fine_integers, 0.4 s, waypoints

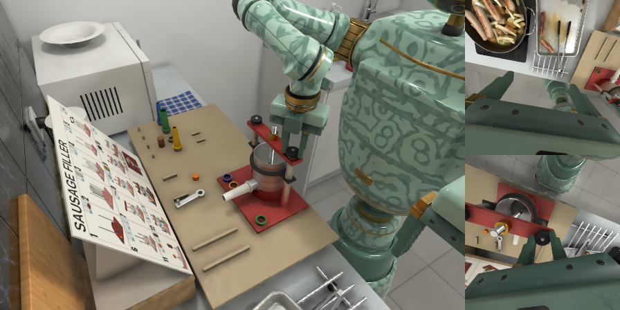R 371 -54 276, 0 0 -100, -55 84 0, 28. L 477 324 412, 0 0 -100, 0 -100 0, 110. Base. Camera 741 336 730, -35 -65 -67, -88 48 -1
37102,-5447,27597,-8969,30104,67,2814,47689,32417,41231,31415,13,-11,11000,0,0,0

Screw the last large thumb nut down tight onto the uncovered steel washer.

37071,-5389,27556,2662,31287,54,0,47665,32446,41236,31414,13,1,11000,3,16,2
